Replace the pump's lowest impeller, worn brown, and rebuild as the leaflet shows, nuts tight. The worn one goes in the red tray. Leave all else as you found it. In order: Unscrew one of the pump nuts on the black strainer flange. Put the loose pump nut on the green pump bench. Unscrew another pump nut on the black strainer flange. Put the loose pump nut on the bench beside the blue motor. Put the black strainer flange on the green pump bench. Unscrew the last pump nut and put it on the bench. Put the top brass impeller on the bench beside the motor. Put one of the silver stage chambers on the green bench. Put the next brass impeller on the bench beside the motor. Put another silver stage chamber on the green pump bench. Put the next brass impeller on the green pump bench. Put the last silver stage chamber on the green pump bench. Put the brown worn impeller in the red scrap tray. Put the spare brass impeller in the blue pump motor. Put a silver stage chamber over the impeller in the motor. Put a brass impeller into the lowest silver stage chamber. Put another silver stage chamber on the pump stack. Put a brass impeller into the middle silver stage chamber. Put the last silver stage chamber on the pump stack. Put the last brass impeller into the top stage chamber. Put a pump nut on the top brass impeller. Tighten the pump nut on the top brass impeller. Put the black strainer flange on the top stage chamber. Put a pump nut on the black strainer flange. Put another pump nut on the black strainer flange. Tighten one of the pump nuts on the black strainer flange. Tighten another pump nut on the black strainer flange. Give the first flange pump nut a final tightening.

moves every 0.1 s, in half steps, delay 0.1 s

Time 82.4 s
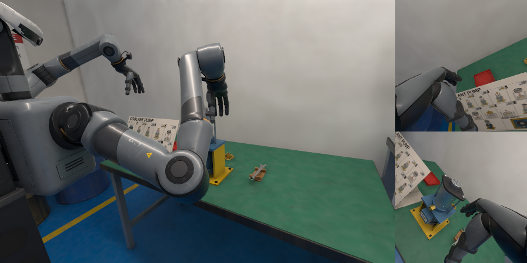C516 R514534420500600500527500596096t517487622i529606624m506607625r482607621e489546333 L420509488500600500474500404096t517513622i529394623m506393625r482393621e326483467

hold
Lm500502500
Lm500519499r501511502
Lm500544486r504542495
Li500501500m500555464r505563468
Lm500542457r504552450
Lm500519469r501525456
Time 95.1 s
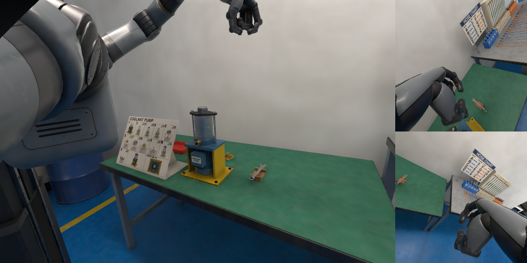C516 R557498287500600500586500551006t517531607i525562609m506544575r487540567e477510239 L534473401499600500414499448006t517469608i525438609m506456575r487460567e454447449

B500500567
B500500562
B500500556
R499500497 L501500498 B500500549
B500500542
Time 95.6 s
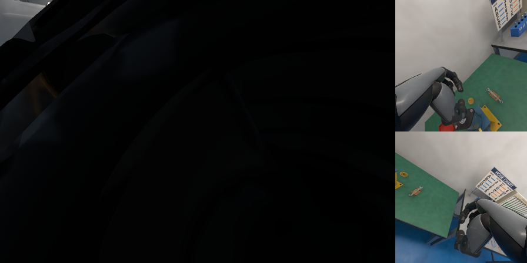C516 R567498322500600500571500570006t517531607i525562609m506544575r487540567e501510257 L518473428499600500429499429006t517469608i525438609m506456575r487460567e428447455

R499500497 B500500535
L499498497 B500500529
R499500497 B500500521
L501500498 B500500513
R499500497 L502500497 B500500505
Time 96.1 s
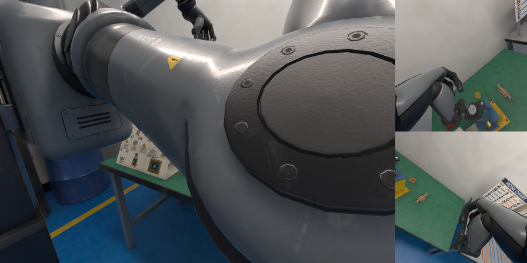C516 R568498339500600500563500578006t517531607i525562609m506544575r487540567e511510268 L508473438500600500438499422006t517469608i525438609m506456575r487460567e414447456

hold
R501500498
L500500500
hold
hold
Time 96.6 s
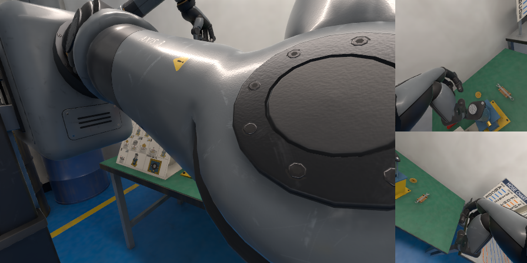C516 R568498339500600500563500578006t517531607i525562609m506544575r487540567e512510269 L508473438499600500438500422006t517469608i525438609m506456575r487460567e413447456

hold
L501502494497500498500
L502506485489500495500
L506508475479500492500e495510509
L508510465470500488500e491514511
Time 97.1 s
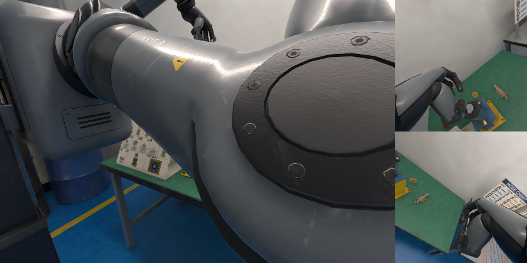C516 R568498339500600500563500578006t517531607i525562609m506544575r487540567e512510269 L508474436502600494438496422006t517469608i525438609m506456575r487460567e413448456

L508510453460500485500e489520514
L508506444450498481500e486526519
L507496434439494481500e485530521
L503486427427490481500e482536522
L499470425417486482500e476540523
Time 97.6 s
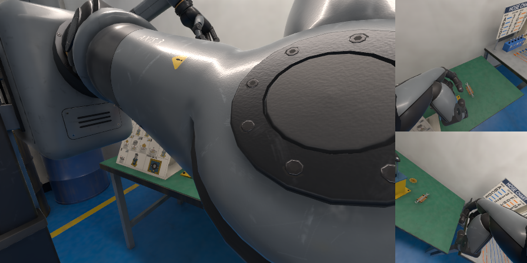C516 R568498339500600500563500578006t517531607i525562609m506544575r487540567e512510269 L511474419518585451438471427006t517469608i525438609m506456575r487460567e410453460

L496450430407482487500e474544524
L492432441395478492500e471548524
L491414457387474497500e467552524
L487400483379472503500e464552520
L485394512371470512500e460560520
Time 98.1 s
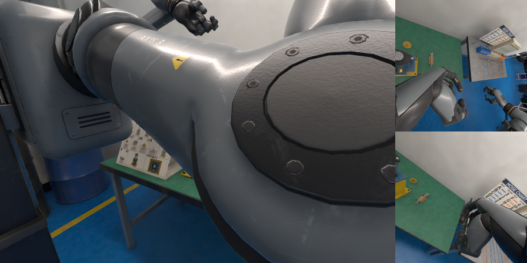C516 R568498339500600500563500578006t517531607i525562609m506544575r487540567e512510269 L511454402540512409446423466006t517469608i525438609m506456575r487460567e403464466

L487394548363470521500e457558516
L490404581358472528500e451558515
L491424610355474533500e454560510
L493450639351476536500e449560506
L494480670349474536500e444554503
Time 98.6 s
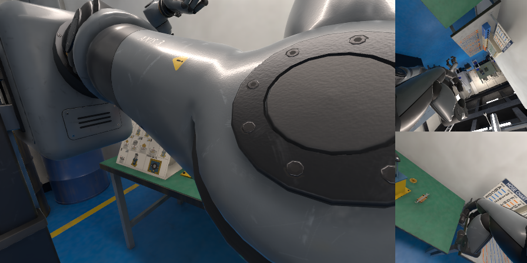C516 R568498339500600500563500578006t517531607i525562609m506544575r487540567e512510269 L509427423570435469463431562006t517470608i525438609m506456575r487460567e391478470

L491514691351470536500
L482552693354466535500
L473588683357464534500
L463622660362464533500e442534488
L452646632370464533500e446530485
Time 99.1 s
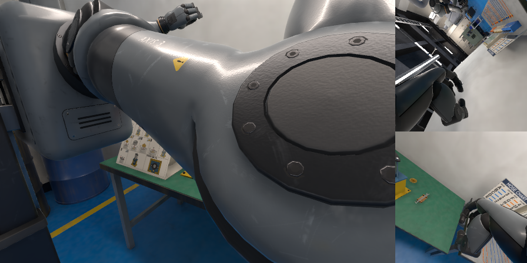C516 R568498339500600500563500578006t517531607i525562609m506544575r487540567e512510269 L505441476580488559446530579006t517470608i525438609m506456575r487460567e375490469

L441660600376464534500e445528483
L434664570384462532500
L426658544397458533500
L418644530413458536500e457502483
L415624520430458534500e461502483
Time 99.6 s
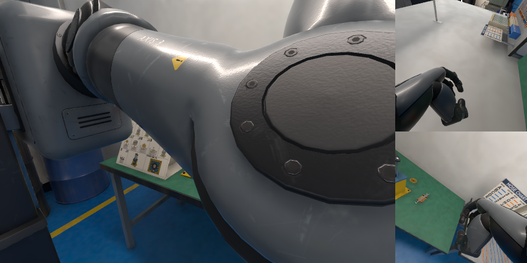C516 R568498339500600500563500578006t517531607i525562609m506544575r487540567e512510269 L486486496548573548417555499006t517470608i525438609m506456575r487460567e360496464

L414604511441462534500e469500486
L418588504450466532500e471494487
L425572496459470529500e472490488
L433558491467472527500e480492490
L442546491474478524500e488498493
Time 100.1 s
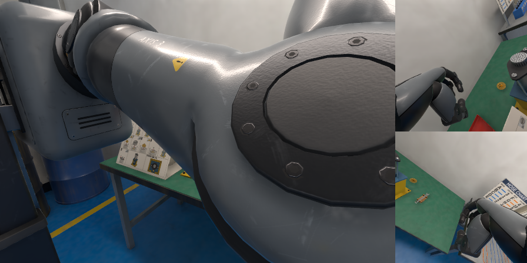C516 R568498339500600500563500578006t517531607i525562609m506544575r487540567e512511269 L463512496514598514414519452006t517470608i525438609m506456575r487460567e351495460

L455534489480484518500
L467524492484488514500
L480514495490492508500
L492506498
L498502499499500502500
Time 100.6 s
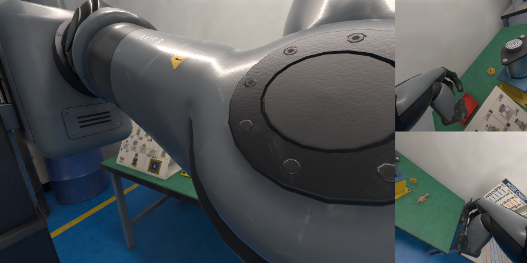C516 R568498339500600500563500578006t517531607i525562609m506544575r487540567e512510269 L453520493501600500420501440006t517470608i525438609m506456575r487460567e347494458

hold
hold
hold
R501502503
R499504509502500504500
R498508518504500505500e510508511
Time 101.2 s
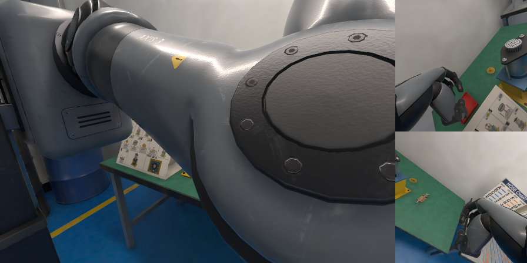C516 R568498339500600500563500578006t517531607i525562609m506544575r487540567e512510269 L453520493500600500420500440006t517470608i525438609m506456575r487460567e347494458

R499510525505500508500e514514516
R500514535508502510500e516514519
R498516546509502512500e519516523
R493518554509500515500e523518531
R490518562508500517500e526518535
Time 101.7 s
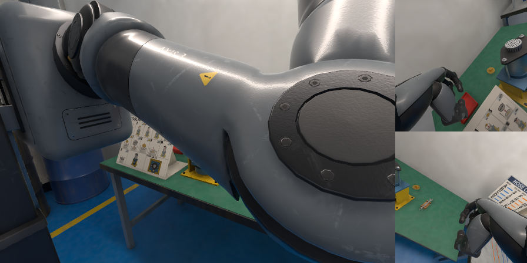C516 R567502349490599507563501577006t517531607i525562609m506544575r487540567e516513274 L453520493500600500420500440006t517470608i525438609m506456575r487460567e348494458

R488518573510500518500e529518541
R485518582509500520500e531518545
R478516590509498520500e532518550
R471514597508498521500e535516557
R463510602505498522500e537512562
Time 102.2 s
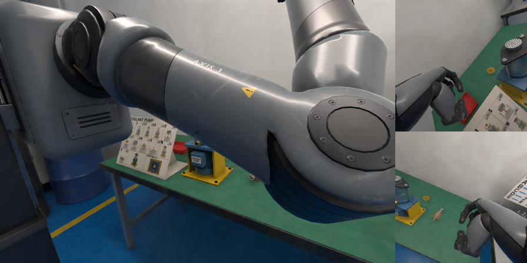C516 R562507371472595514562507578006t517531607i525562609m506544575r487540567e524518285 L453520493500600500420500440006t517470608i525438609m506456575r487460567e347494458

R456508607504498521500e536506567
R446504610502496520500e536500571
R438502612499496521500e536496576
R432500611496498518500e535488580
R425498607493498515500
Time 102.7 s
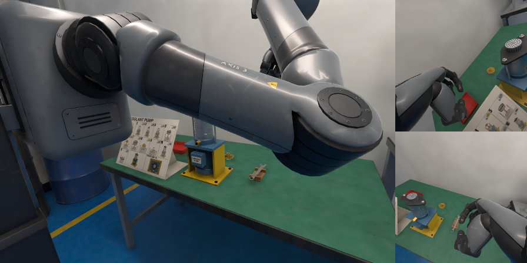C516 R547508401453587513557519580006t517531607i525562609m506544575r487540567e534518304 L453520493500600500420500440006t517470608i525438609m506456575r487460567e348494458

R418498602491498511500
R415500596489500507500e525466581
R413500588486502503500e523456577
R415502577486504501500e518450574
R419506570483506497500e512446576
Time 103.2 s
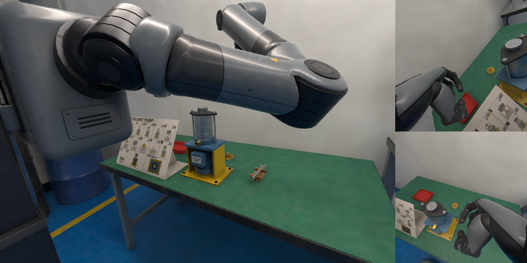C516 R524508427446584502554533577006t517531607i525562609m506544575r487540567e542509327 L453520494500600500420500440006t517470608i525438609m506456575r487460567e348494458

R426510560484508492500e508438571
R434514551484512488500e505436561
R443516543486514484500e499432558
R455516536487516483500e495432553
R466516528489518479500e492432544
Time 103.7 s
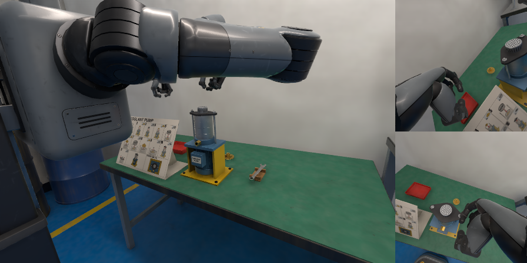C516 R506512441455589493565538566006t517531607i525562609m506544575r487540567e544492346 L453520494500600500420500440006t517470608i525438609m506456575r487460567e348494458

R478516524492518479500e489430538 L500498500
R490514520495520478500e486428531
R501514514496520476500e484434526
R512508512499520476500e482442526
R518504509500520477500e481444519
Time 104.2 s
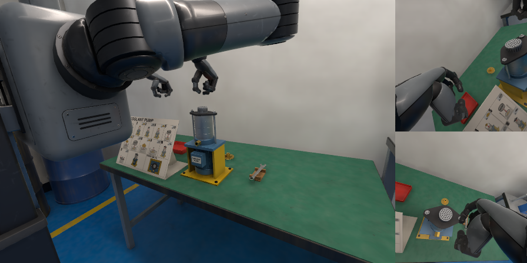C516 R503516447473596493582527550006t517531607i525562609m506544575r487540567e540473357 L453520494500600500420500440006t517470608i525438609m506456575r487460567e348494458

R522502506500520477500e481446516
R525498506501520479500e480450514
R526494504503518480500e481454507
R525494501503514483500e483462504
R523492500504512486500e486468503
